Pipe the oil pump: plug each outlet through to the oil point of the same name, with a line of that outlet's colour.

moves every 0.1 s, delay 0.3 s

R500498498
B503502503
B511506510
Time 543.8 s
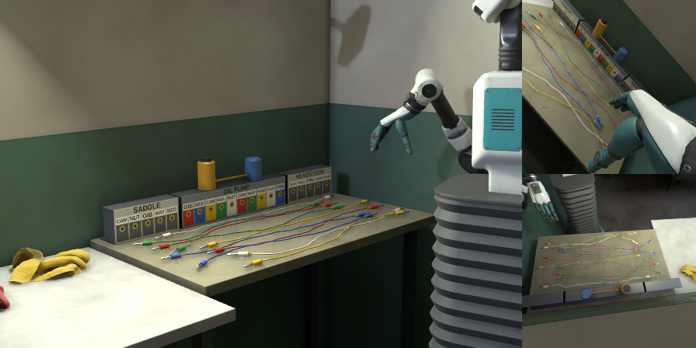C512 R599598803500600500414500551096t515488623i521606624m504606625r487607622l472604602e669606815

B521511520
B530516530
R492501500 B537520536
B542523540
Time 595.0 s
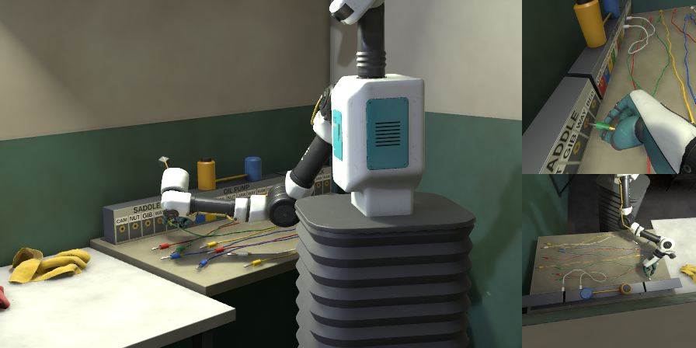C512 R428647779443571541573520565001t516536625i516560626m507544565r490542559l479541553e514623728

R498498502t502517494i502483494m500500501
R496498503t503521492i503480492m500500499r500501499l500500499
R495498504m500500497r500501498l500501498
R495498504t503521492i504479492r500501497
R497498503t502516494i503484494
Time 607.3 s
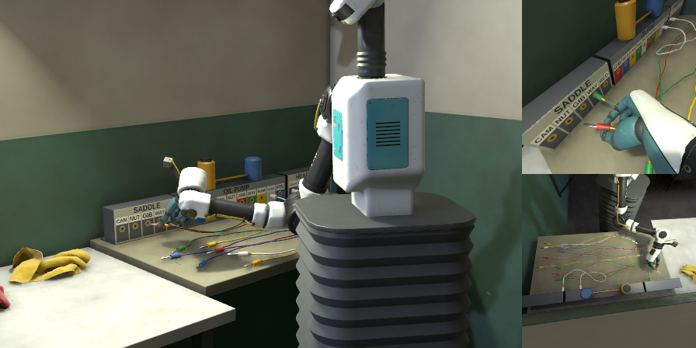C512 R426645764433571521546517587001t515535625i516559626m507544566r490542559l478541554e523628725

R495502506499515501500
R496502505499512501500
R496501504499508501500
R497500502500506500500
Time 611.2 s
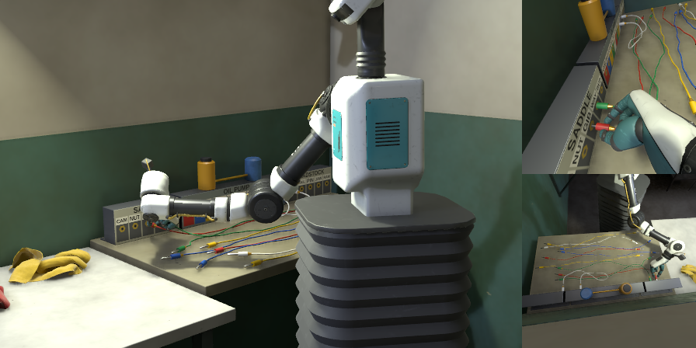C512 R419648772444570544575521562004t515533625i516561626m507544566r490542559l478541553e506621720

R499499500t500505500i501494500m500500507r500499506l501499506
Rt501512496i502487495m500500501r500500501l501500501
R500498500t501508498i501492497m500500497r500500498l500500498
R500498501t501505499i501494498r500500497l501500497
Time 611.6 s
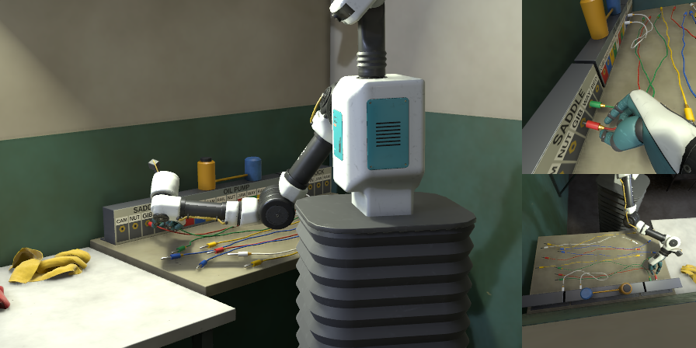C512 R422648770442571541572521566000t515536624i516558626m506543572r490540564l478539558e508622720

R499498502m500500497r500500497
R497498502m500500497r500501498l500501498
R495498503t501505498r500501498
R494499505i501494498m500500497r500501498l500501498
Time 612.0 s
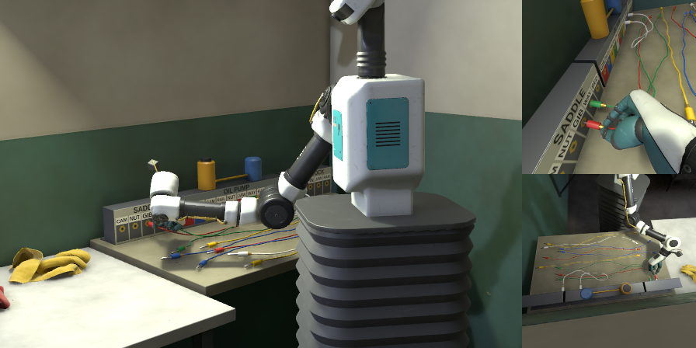C512 R421648770442571541572521566000t515539624i517554625m506543571r490540564l479539557e508622720

R493499506t502504499r500501497l500501498
R492499507t502503500i500496499m500501498
R491500507t503504499i501495498
R491500506
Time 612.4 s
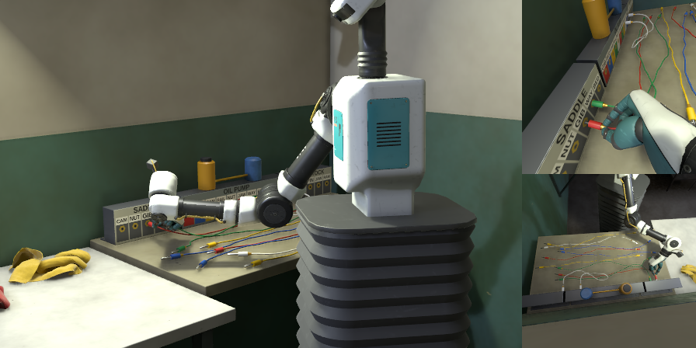C512 R421647771443571541572521566000t513539623i516555625m506544568r490541561l479540555e506621720

R491500507t503502499i501496499
R491500507t502502500m500499501r500500501l501499501
R491500507t503507499i501492498
R491500507t504509498i502489496m500500499r500500499l500500499
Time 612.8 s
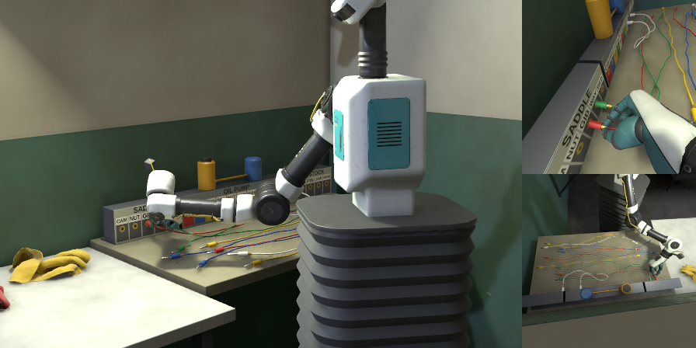C512 R419647773443571541572520566000t513539623i516556625m506545566r490542559l478541554e504619721

Rm500500497r500501497
Rt504505499i501492498l500501498
Rt504503499i501494498m500500498
Ri501495499m500500501r499500501
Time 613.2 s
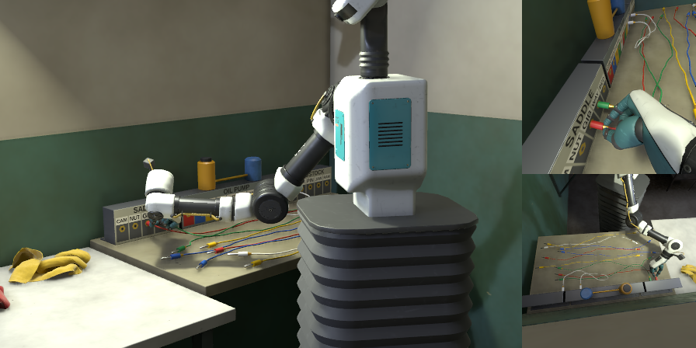C512 R418647773443571541573520566000t511540623i516556625m506544567r490542559l479540554e503619721

R495501505t504501500i500496499m500500502r500499502l500500501
R500501501m500500503r500499503l500499502
R503501499t504503500i501495499
R503500498t503503500m500500502
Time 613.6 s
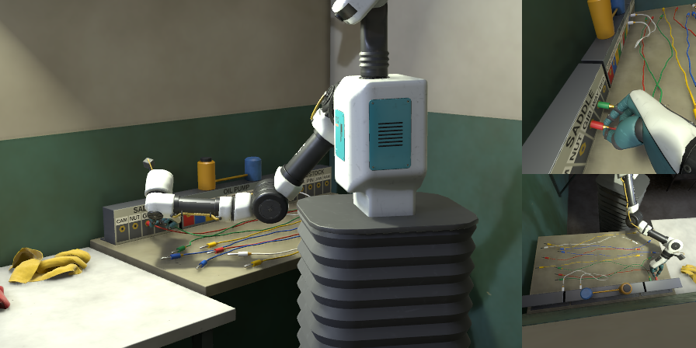C512 R418647773443571541573520566000t511539623i516556625m506544565r490542557l479541552e503618721

Rt502503499i500498499r500500501l501500501
Rt502498500i500503500m500500502r500500502l501500502
Rt501493500i499509500m500500505l501498503
Rt501491500i499511500m500500505r500500502l500498503
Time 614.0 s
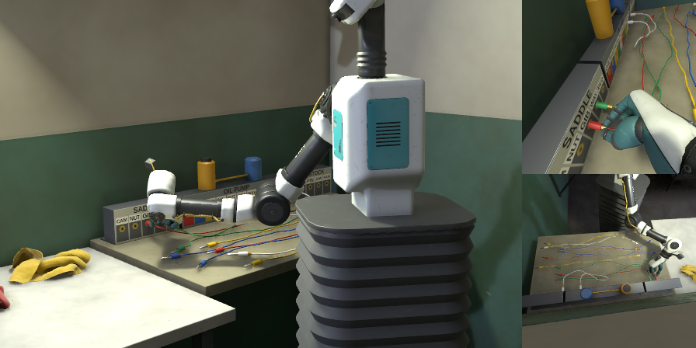C512 R419647773442571541572521566000t513537624i516554625m506544567r490541560l478540554e505620721

R500499500t501491500m500499504r500500502l500499503
Rt500495500m500500502
Rt500498500r500500502
Rl500501501
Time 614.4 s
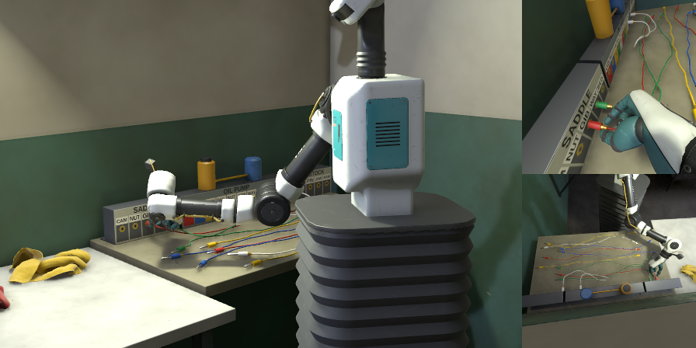C512 R419648773442571541572521566007t515531624i516563625m506544573r490541562l479538557e505620721

hold
Rr500499501
R502498499
Rr500499501
hold
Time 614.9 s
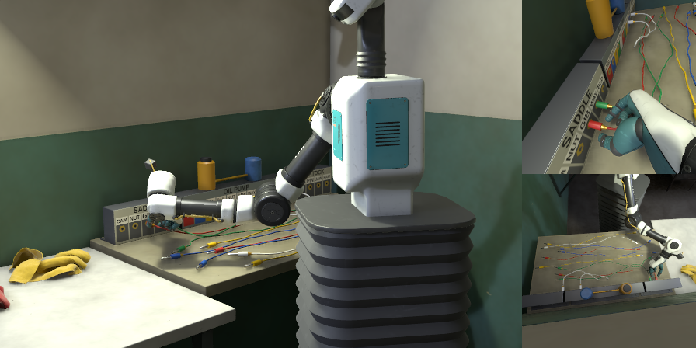C512 R419648773442571541572521566012t515527624i515566625m506544574r490541565l479539559e505620721

hold
R506489494499498499500
R512480490498495498500
R516475492497490495500
R515477498496486493500
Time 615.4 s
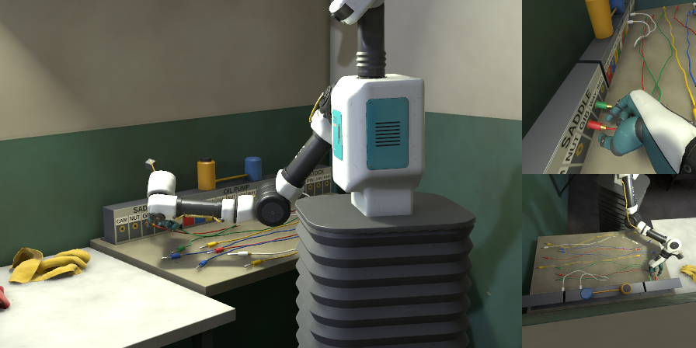C512 R419648773442571541572521566012t515527624i515566625m506544574r490540566l479539560e506620721

R511481504495484491500
R508486509495484491500
R505490512495484490500
R505493513496485490500
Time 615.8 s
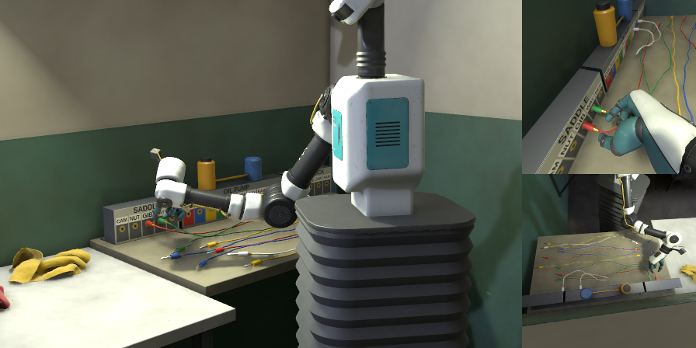C512 R425639770443577527562519576012t515527624i515566625m506544574r490540566l479539560e512622728

R505493511497487492500
R505494507498490494500
R504496503499495497500
hold
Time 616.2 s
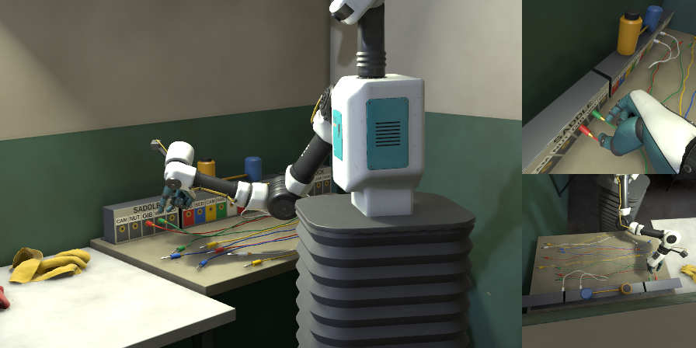C512 R428636775450586510546517587012t515527624i515566625m506544574r490540566l479539560e515618739

hold
hold
hold
hold
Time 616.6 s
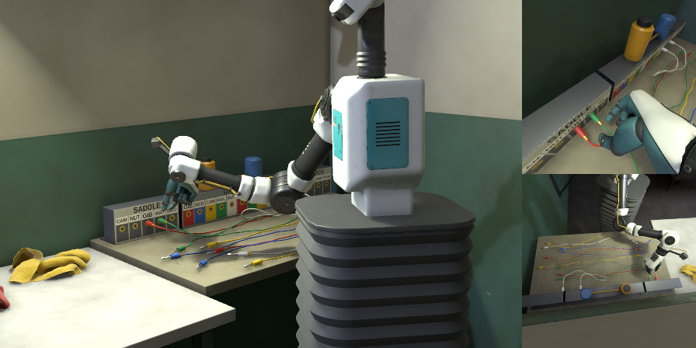C512 R429635776453588505541516590012t515527624i515566625m506544574r490540566l479539560e516617742

R500498499
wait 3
R501499500 B499499497
B494494486
B488488471
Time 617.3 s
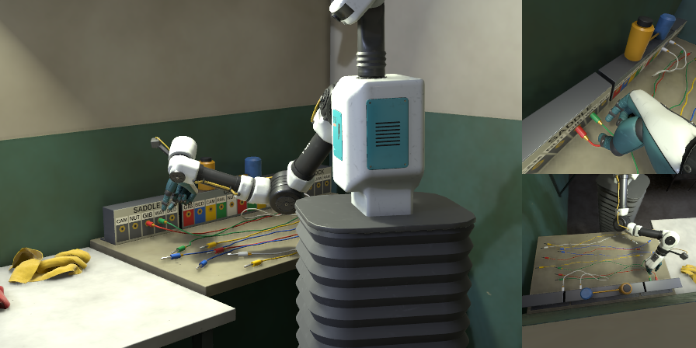C512 R428635776453588505541516590012t515527624i515566625m506544574r490540566l479539560e516617741

B481482458
B476477447
B472474439
B471473434
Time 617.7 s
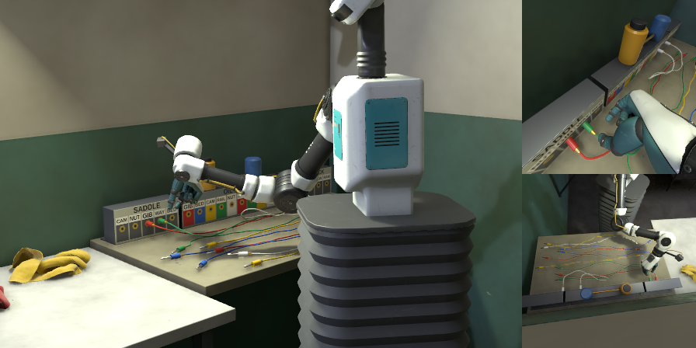C512 R438635787454588508546516587012t515527624i515566625m506544574r490540566l479539560e527617751

B470473433
R499497496 B472474437
B474477443
B479481453
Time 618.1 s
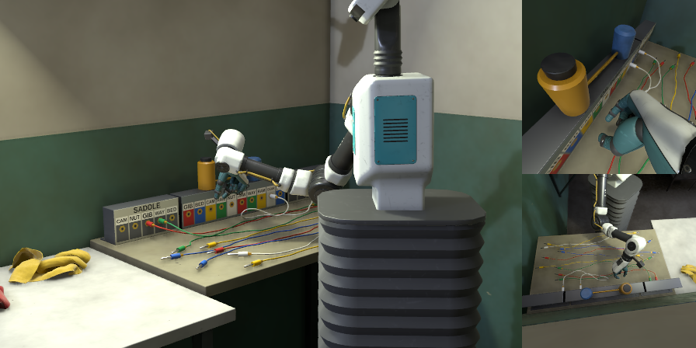C512 R472636818455588515560517579012t515527624i515566625m506544574r490540566l479539560e549617764

B485486465
B492491480
hold
hold
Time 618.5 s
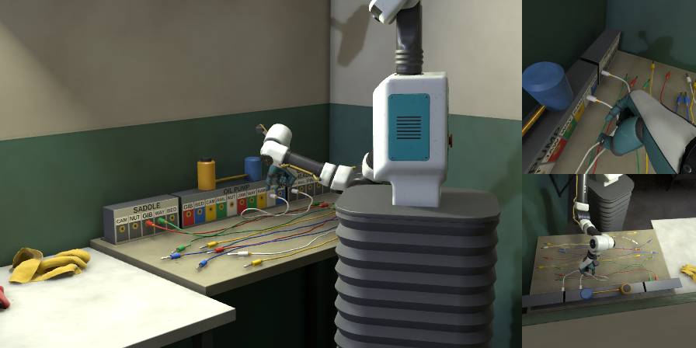C512 R515635843459588523573517566012t515527624i515566625m506544574r490540566l479539560e582617776

hold
hold
hold
hold
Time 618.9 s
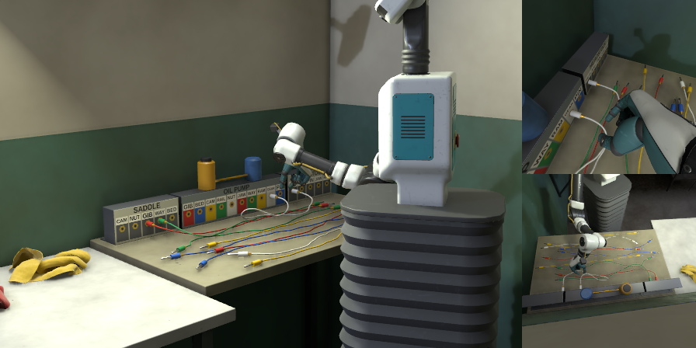C512 R519635845460588524575517564012t515527624i515566625m506544574r490540566l479539560e584617777

hold
hold
hold
R503499501499497498500
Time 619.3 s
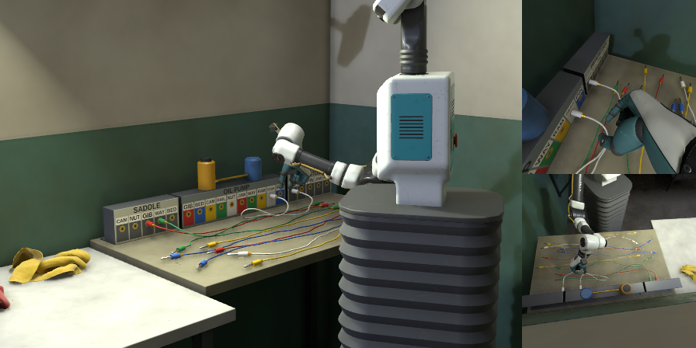C512 R519635846460588524575517564012t515527624i515566625m506544574r490540566l479539560e584617777

R506501504497493496500
R508500507496489494500
R508499508495486493500
R508498508494485492500
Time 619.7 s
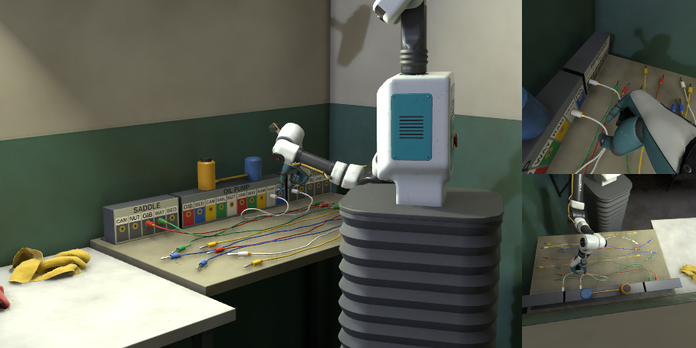C512 R520636846461589522573516566012t515527624i515566625m506544574r490540566l479539560e585616779

R508497507495484491500
R508496507496484491500
R508497507496485490500
R508497508496485490500
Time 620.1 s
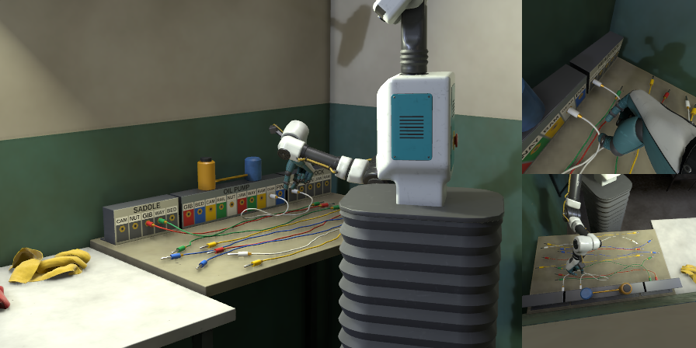C512 R523636849468594507560514579012t515527624i515566625m506544574r490540566l479539560e589612784

R507496507497485490500
R507496507498485490500
R507497507498484489500
R507497506498484489500
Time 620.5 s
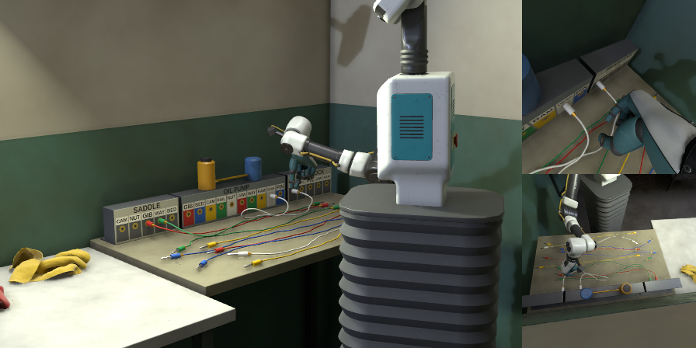C512 R527636852482598495542512590012t515527624i515566625m506544574r490540566l479539560e590608788

R508497506499485490500
R508497506500485490500
R508497506501485489500
R507497505501485489500
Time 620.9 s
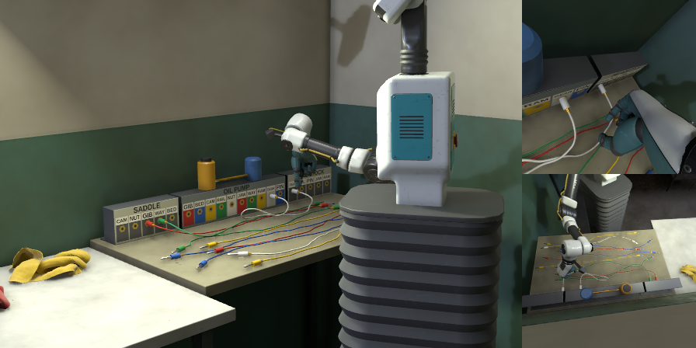C512 R531635855499599490522510597012t515527624i515566625m506544574r490540566l479539560e589606790

R507498505502484489500
R507499505502484490500
R508499505503485490500
R508499504503485489500
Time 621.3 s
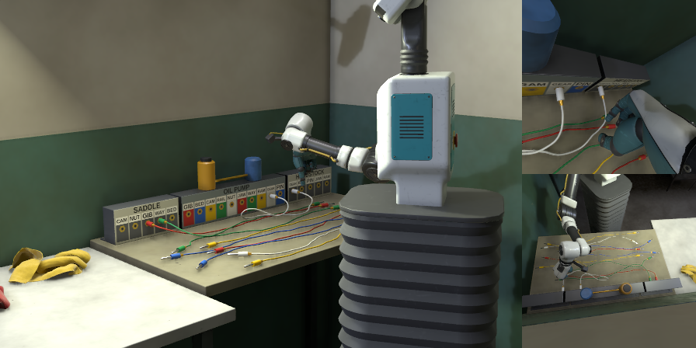C512 R535635858517598492501508600012t515527624i515566625m506544574r490540566l479539560e589606790

R508500504504485489500
R508501504505485490500
R509501504505485491500
R509503504505485490500
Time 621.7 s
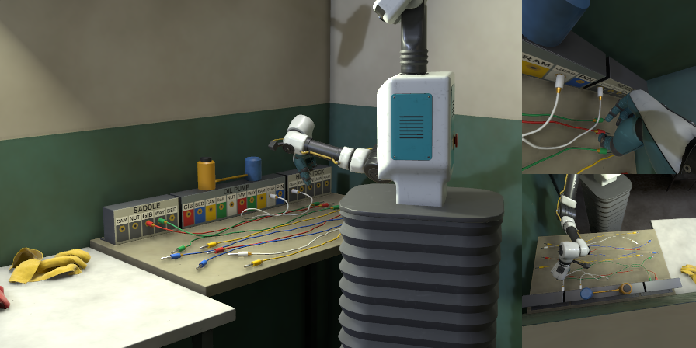C512 R538635861534594501479506598012t515527624i515566625m506544574r490540566l479539560e591607790

R509504503506485490500
R508506503507485491500
R509507503507485492500
R509509503507485492500
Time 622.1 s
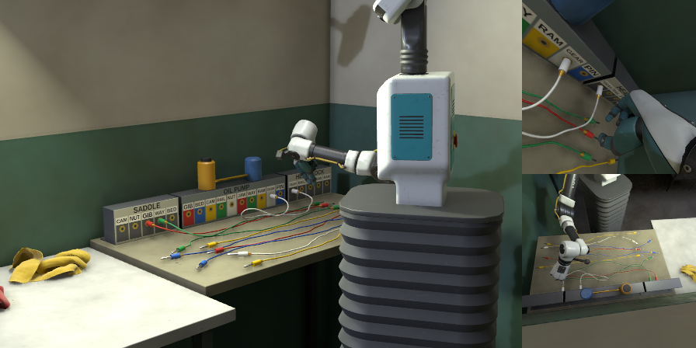C512 R542637864545587517459504591012t515527624i515566625m506544574r490540566l479539560e597608789

R509512503508485492500
R508514503507488494500
R506512501505491496500
R503506500503495498500
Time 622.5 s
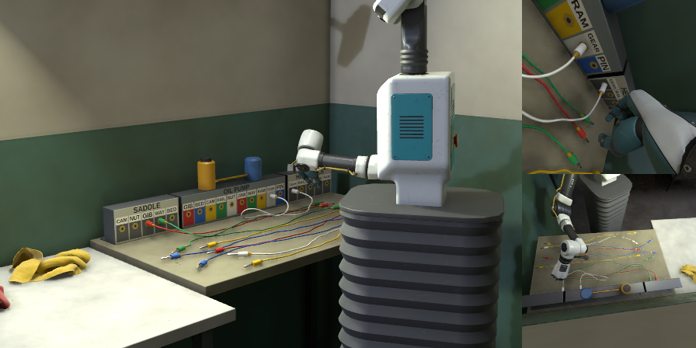C512 R546640867550579537440501580012t515527624i515566625m506544574r490540566l479539560e606609788

R501501499
hold
hold
R496502503
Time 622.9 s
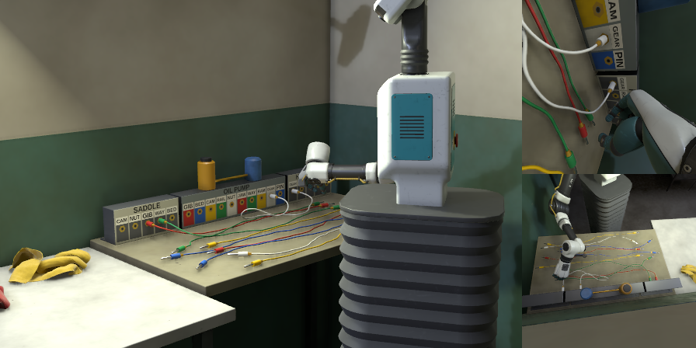C512 R548645868549573547431500572012t515527624i515566625m506544574r490540566l479539560e610609787

R493507506
R490515508
R490521508
R493521505
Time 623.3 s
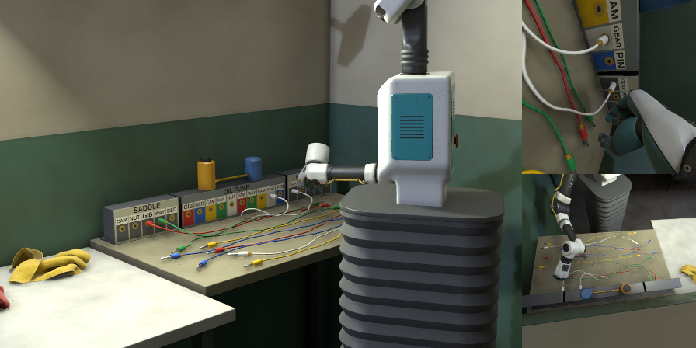C512 R547647870549573547431500573012t515527624i515566625m506544574r490540566l479539560e607611786

R497517502
R500512499
R501511498t500505500i500496500
hold
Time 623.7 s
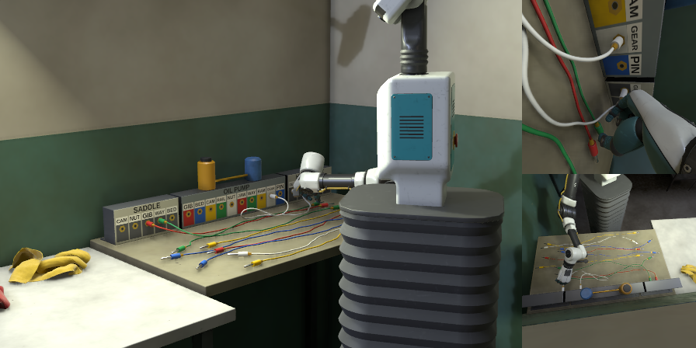C512 R543655873549573547431499572012t515527624i515566625m506544574r490540566l479539560e599615782

R501505500
Rt501504500i501496500
R501501499t501504500i500496500
Rt501504500
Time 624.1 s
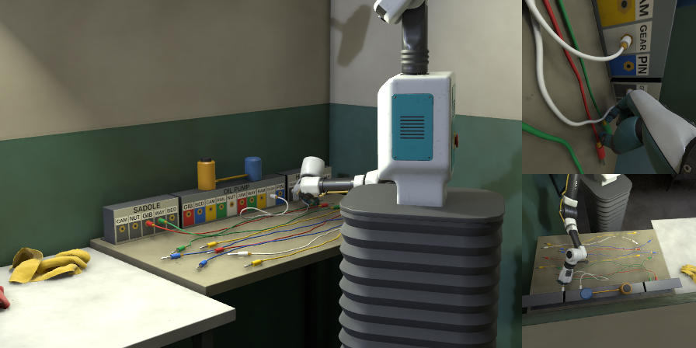C512 R543657872549573548431499572007t514531624i515563625m506544574r490540566l479539560e598615781

R501500499t501504500i501495500
Rt501501499i501497499
Rt501506498i501492498m500500499r500500499l500500499
R502500499t501511497i502488496m500500497r500500497l501500497
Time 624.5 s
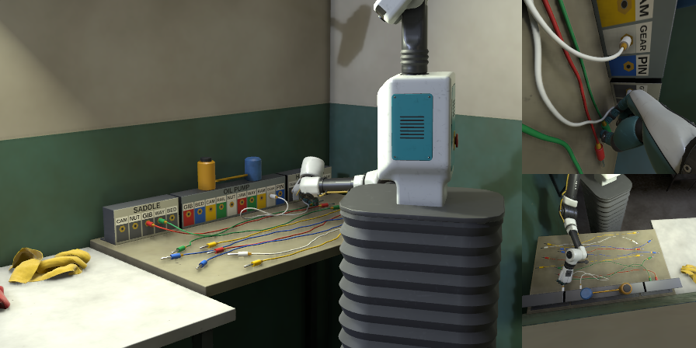C512 R543657872549573548431499572003t514534625i515561626m506544574r490540566l479539560e598615781

Rt501513497i502487496
Rm500500497r500500497
Rm500500497r500500497l501500498
R501499498m500500497l500500498
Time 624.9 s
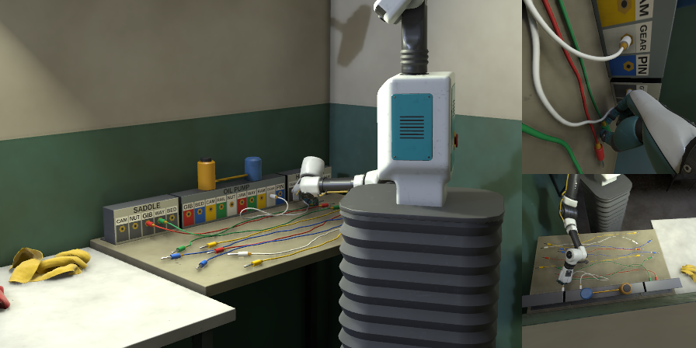C512 R543657873549573548431499572001t515535624i516559625m506544572r490540563l479539557e598615781

R503497496m500500497r500500497l500500498
R506493492500499499500i502487496m500500497r500500497l500500498
R511486485500496499500
R512481479500492500500m500500497r499501498l500501498
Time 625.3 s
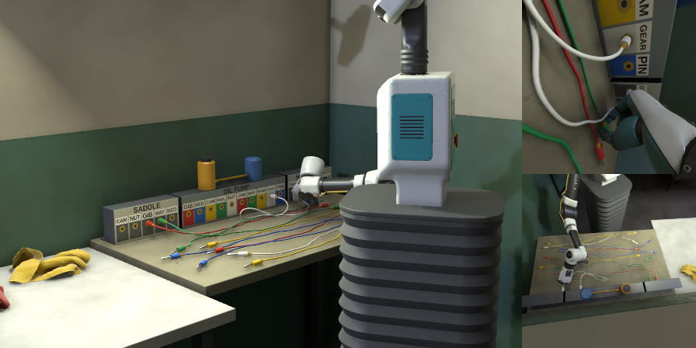C512 R544657872549573547431499572001t515535625i516559626m507544568r491540560l479539555e599615782

R510478473500488500500i502488496m500500497r499501498l500501498
R505477469500484500500t501513496i502487496
R499481469499482500500m500501498r500501499l500501499
R493485472499481500500l500501499
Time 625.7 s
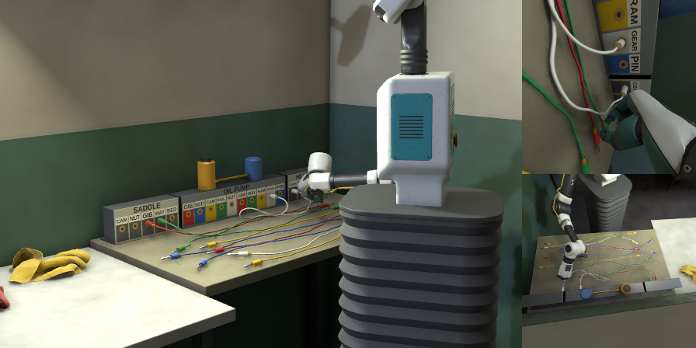C512 R548650864544573553423499564001t515535625i516559626m507544565r490541558l479540553e615610785

R488489476499481500500t502513496r500502499
R485491478499482500500
R483494479499482500500
R481495480500481500500t502511496i502489496
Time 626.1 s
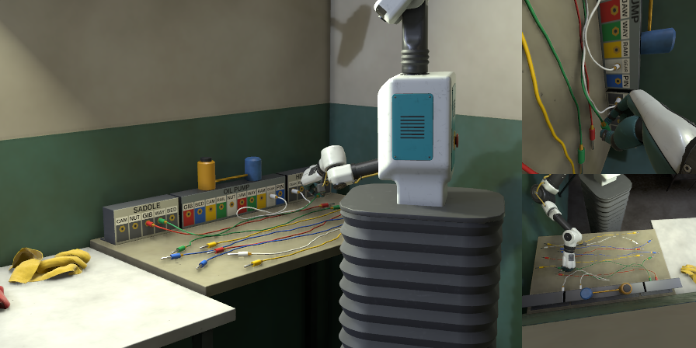C512 R545644853528573563409500541002t514535625i516559626m507545563r490542557l478541551e630591794

R479496482500481500500t501508498i501492498
R479497484499481500500t501509497i501491497
R478499486499481500500t501508498i501493498m500500501r500500501
R477499488500481500500m500499502l501500501
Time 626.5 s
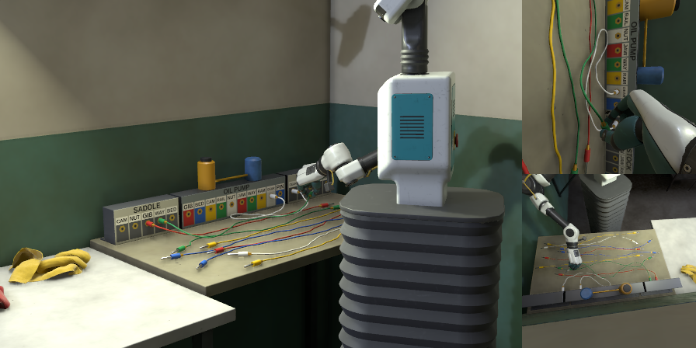C512 R538643846512573567402500518002t515535625i516559626m507545563r490543556l478541551e630579799

R475500489500482501500t501509497i501492497r500500502
R475500490500482500500t501510497i501491497r500500501
R474501491500482500500t502511497i502490497m500501499r500500499
R474501493500481500500t501512496i502488496l500500499
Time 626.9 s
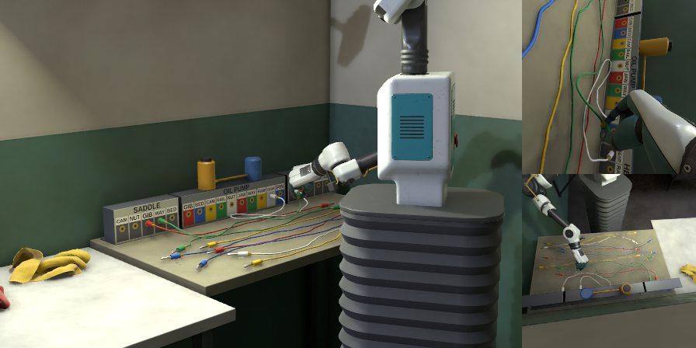C512 R526643840491574567401500487002t515534625i516559626m507544565r490542557l479541552e630587796

R474502495500481500500t501513496i502487496m500501498
R475503497500482500500
R475504499500482500500t502513496
R475503501500482500500r499501499
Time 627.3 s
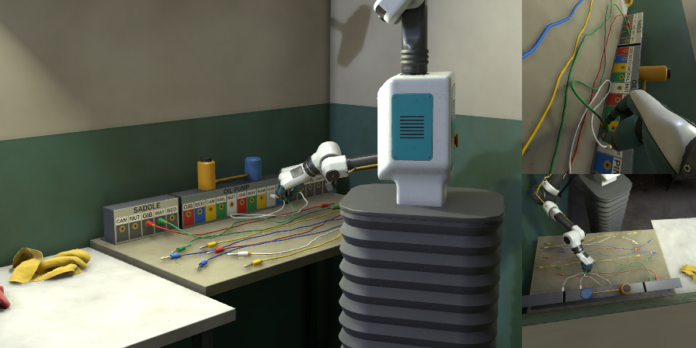C512 R515644837474574562408500461002t514535624i516559626m507545564r490542557l478541551e624597792

R479502503500484500500
R483502504500488500500
R489501505501491500500t502511497i502489496
R493500503500494500500t501508498i501493498
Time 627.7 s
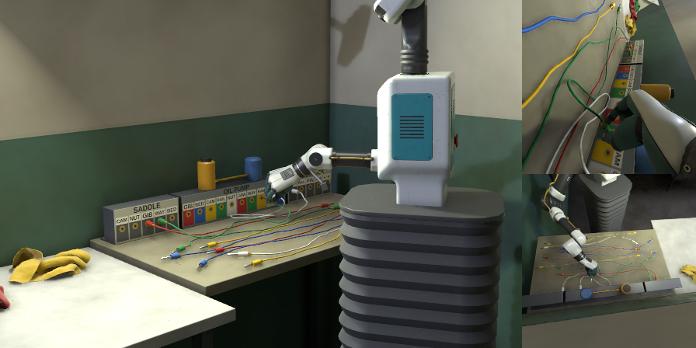C512 R504646838459574553420500440002t514535625i516559626m507545563r490543556l478541551e612603792

Rt501507498i501494498m500499502r500499501l500500501
R499498500r500499502l501499502
Rm500499503r500499503
hold
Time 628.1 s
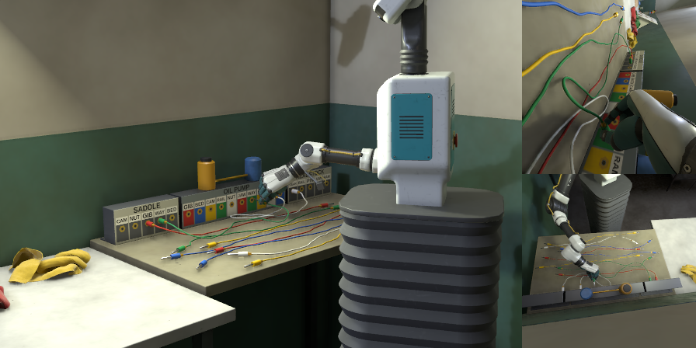C512 R500647840454574549426500432002t514534625i516559626m507545563r489543556l478541551e606604792

hold
R500499500499499498500
R499498501497498496500
R497497502497499497500
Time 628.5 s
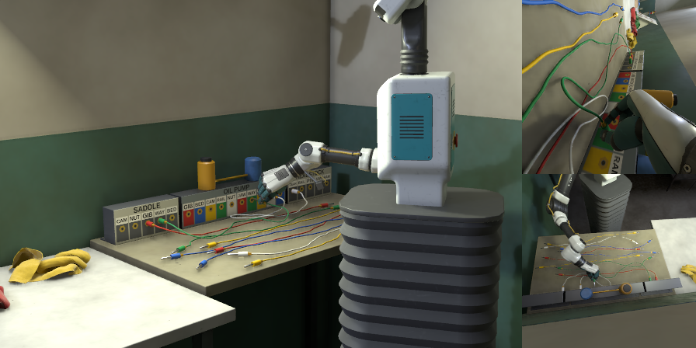C512 R500647840455574549426500433002t514535625i516559626m507544566r490542559l479540553e606604792

R497498502
R497498502
R498498502
R497498502
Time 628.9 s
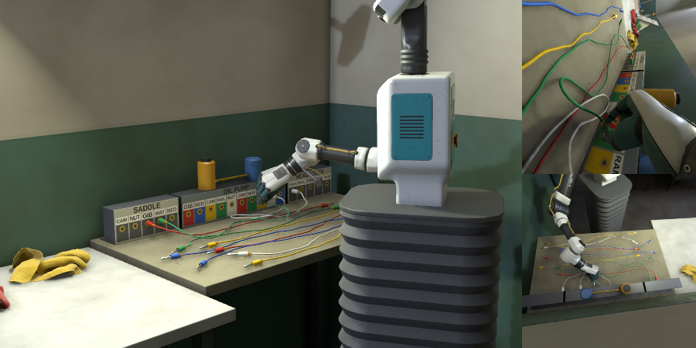C512 R499647841457577546427500431002t514535625i516559626m507544566r490542559l479540553e602604792

R497498502
hold
hold
hold
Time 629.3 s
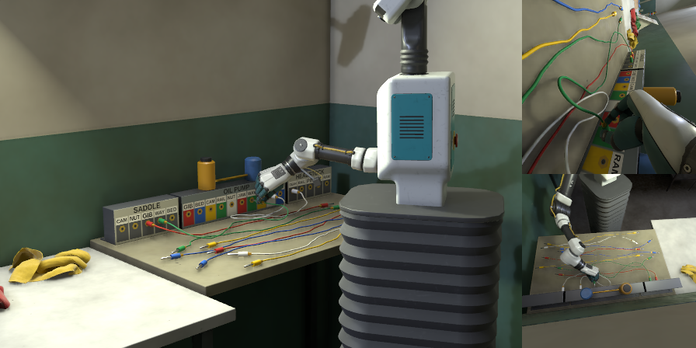C512 R498647842457577546427500431002t514535625i516559626m507544566r490542559l479540553e599605791

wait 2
Rt502509498i501491498m500500501r500500501l500500501
Rt503515495i503485495
R500498500t504522492i504478491m500500499r500500499l500501500
R499498501t504523491m500501498r500501498l500501498
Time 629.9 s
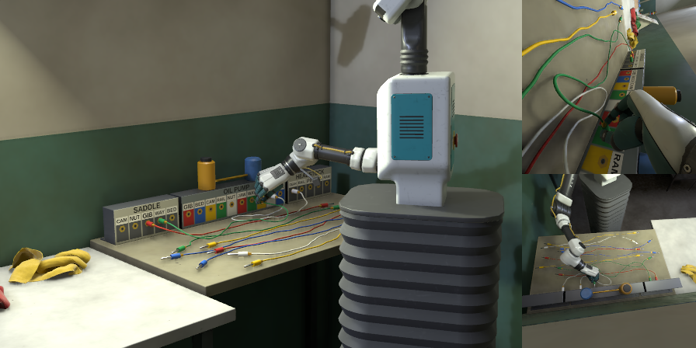C512 R498647843457577546427500431002t514535625i516559626m507544566r490542559l479540553e599605791

R498497503t503523491i502478490m500500497
R496497504500499500500i501478490m500501498r500501498
R495498505m500500498l500500499
R493498506t502527489i496474487r500500498
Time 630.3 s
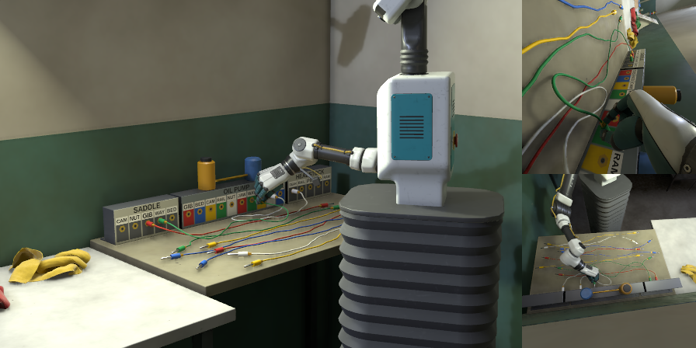C512 R497647843457577546427500432001t515535625i519558626m507545565r490542558l478541553e598605792

R494498507t504530486i501469483
R495498507501499500500t505534483i504465480
R495497507t506538480i506462477
R495497507t506541476i508459474
